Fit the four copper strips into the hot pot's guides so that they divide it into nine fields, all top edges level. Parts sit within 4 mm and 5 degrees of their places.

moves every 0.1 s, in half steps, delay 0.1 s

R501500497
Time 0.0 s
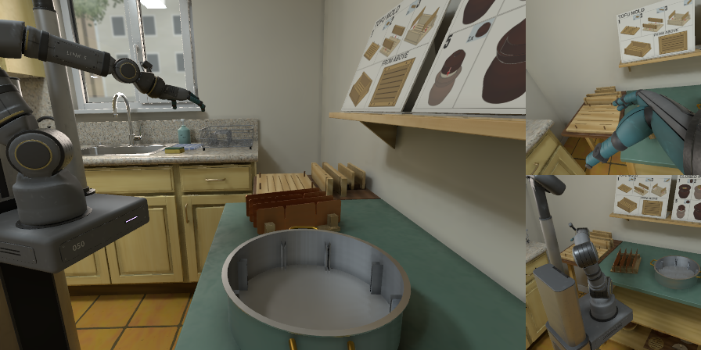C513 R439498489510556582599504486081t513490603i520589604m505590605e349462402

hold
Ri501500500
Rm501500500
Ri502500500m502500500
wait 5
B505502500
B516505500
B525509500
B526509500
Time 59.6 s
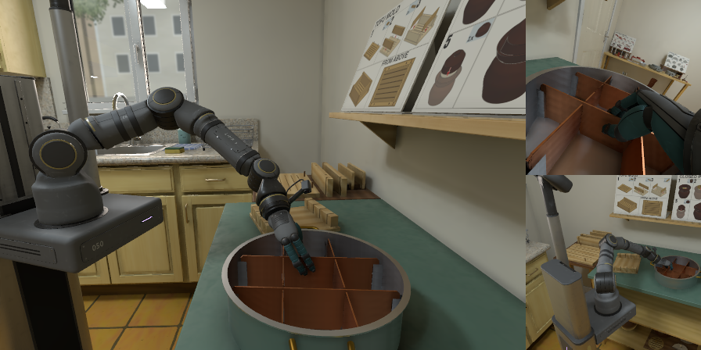C513 R521573369544587480486484402001t513532604i521546605m505545605e440499436

R499450498t500485500i500514500m500514500
R494414496t500482500i500517500m500518499
R485388494t500481500i499519500m500519499
R468372487t500482500i499519500m500519500e449408487
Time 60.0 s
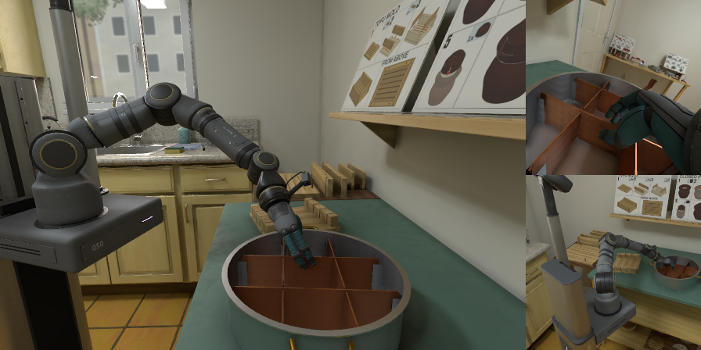C513 R521565369545587480486485402031t513517604i521560605m505561605e437492435

R452376482t500488500
R447396480i500507500
R452424482
R468454487
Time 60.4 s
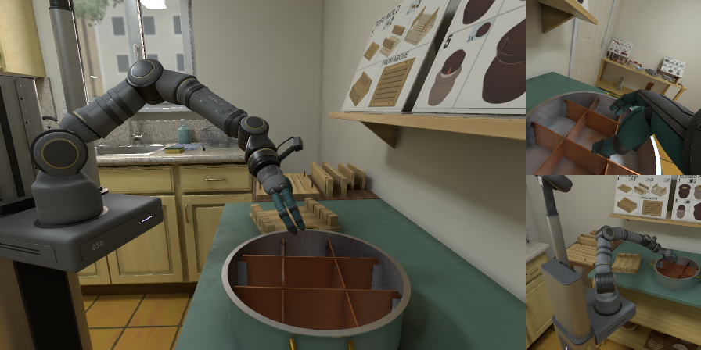C513 R514546367545587480486484402061t513503604i520576605m505576605e428479433

hold
R494492496
hold
hold
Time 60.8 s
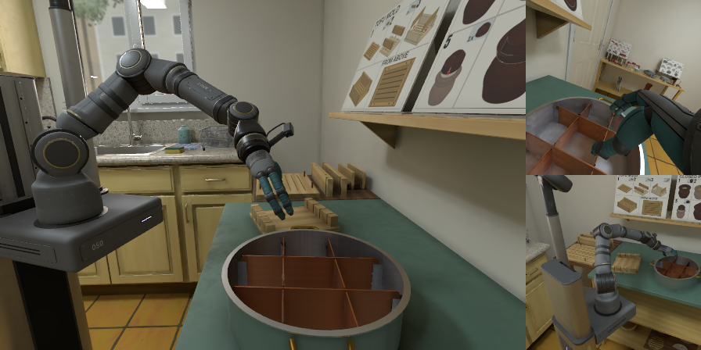C513 R511542366545587480486484402062t513502604i520576605m505577605e426476433

hold
hold
hold
hold
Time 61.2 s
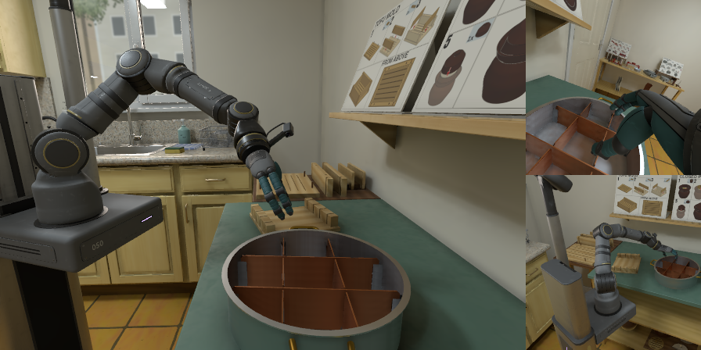C513 R511542366544587480486484402062t513502604i520576605m505577605e426477433

hold
hold
hold
hold
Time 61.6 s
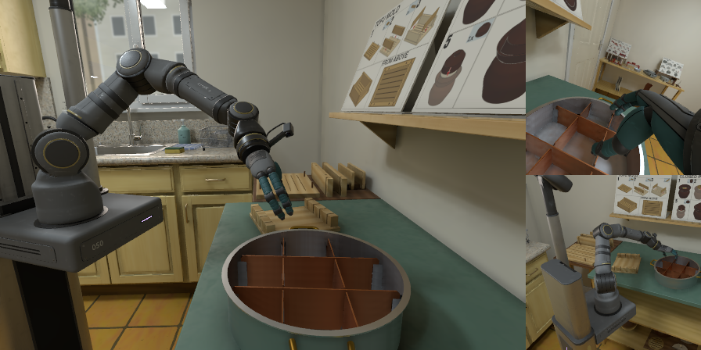C513 R511542366544587480486484402062t513502604i520576605m505577605e426477433

done
